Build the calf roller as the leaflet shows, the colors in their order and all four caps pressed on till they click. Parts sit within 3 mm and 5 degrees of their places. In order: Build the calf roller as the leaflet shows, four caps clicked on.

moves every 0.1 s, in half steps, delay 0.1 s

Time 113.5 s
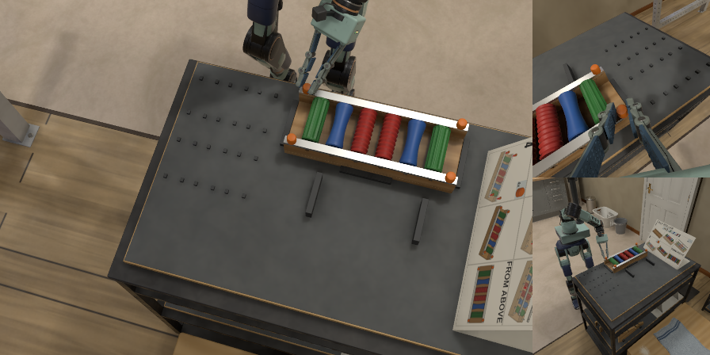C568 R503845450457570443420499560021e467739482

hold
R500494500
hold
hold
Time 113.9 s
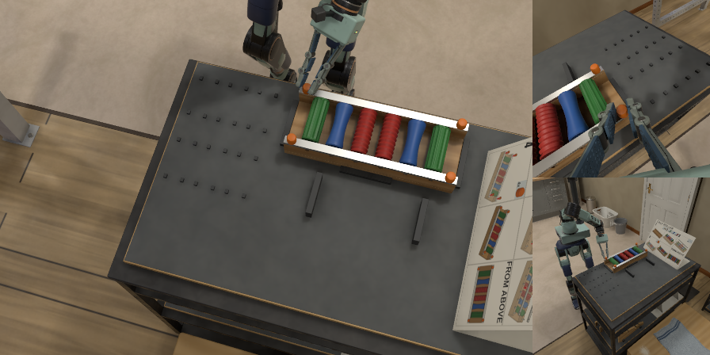C568 R503845450457571444420499560021e466738483

R500500500
hold
hold
hold
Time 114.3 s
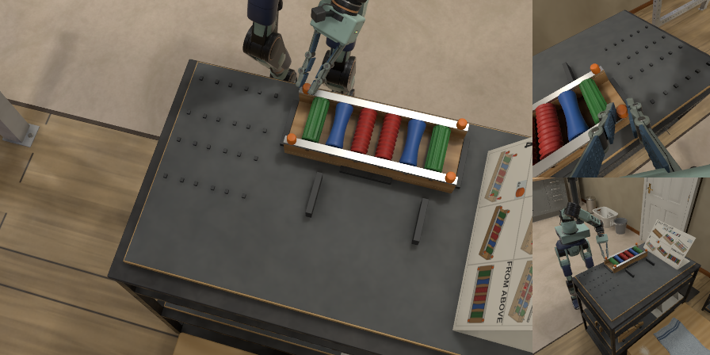C568 R503845450457571444420499560021e466738483

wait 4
R500500500500500500510
R500500500500500500509
hold
hold
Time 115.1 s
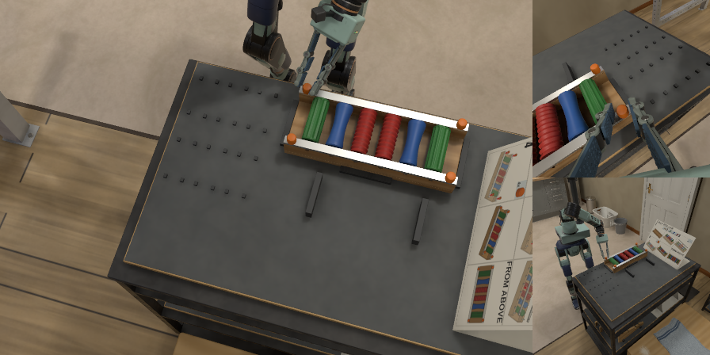C568 R503845450457571444420499560030e466738483

R500496500
R500478500
R500456500500500500507
R497432498
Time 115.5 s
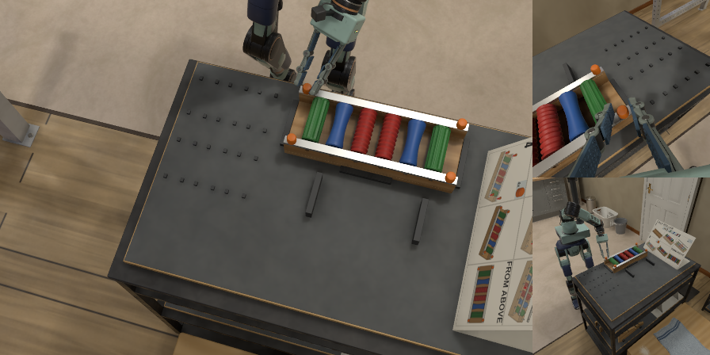C568 R503843450457571444420499560030e466737484

R491418491500500500530e480436562
R484416481e473442569
R480418473499500502524e475450570
R483438476
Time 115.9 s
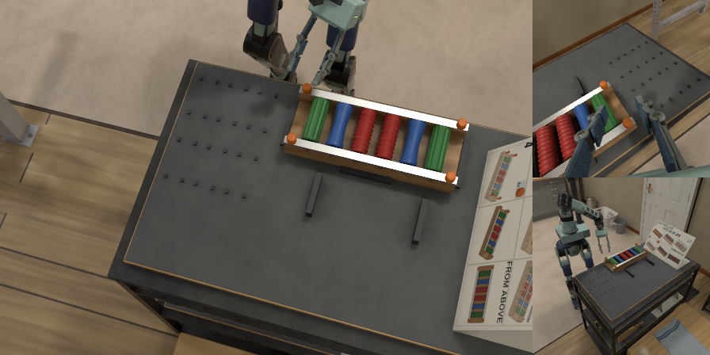C568 R502826448458571444420499560059e462723497

R489462485
R494482491
hold
hold
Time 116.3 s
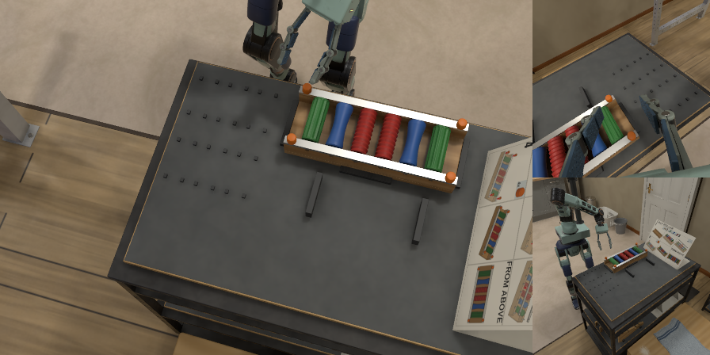C568 R499816444457571444420499560070e459718505

hold
hold
hold
hold
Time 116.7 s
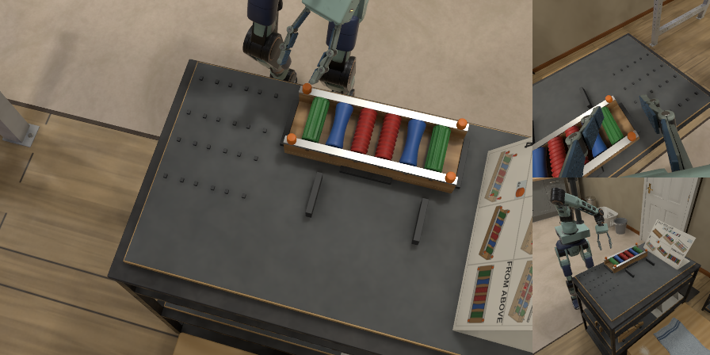C568 R499816444457571444420499560070e459718505

hold
hold
hold
hold
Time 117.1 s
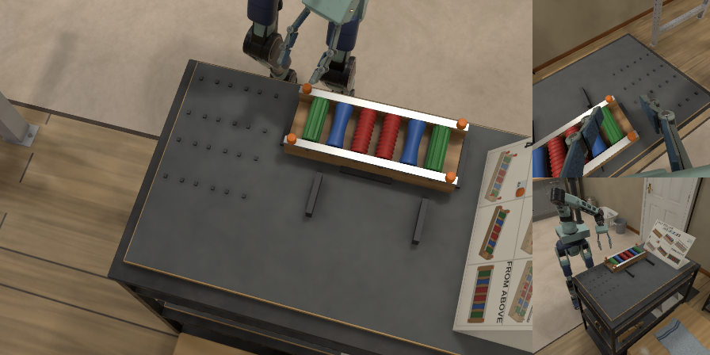C568 R499816444457570444420499560070e459718505

hold
hold
hold
hold
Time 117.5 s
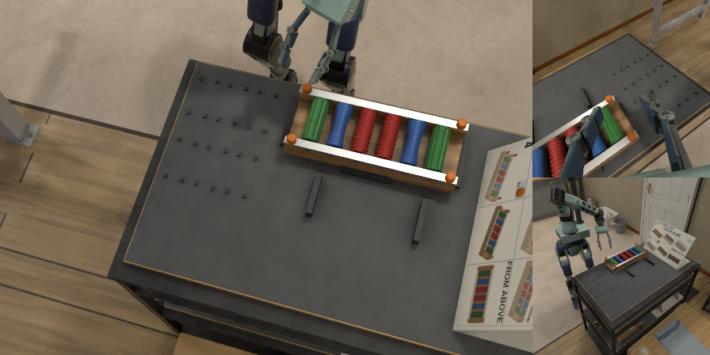C568 R499816444457570444420499560070e459718505

done
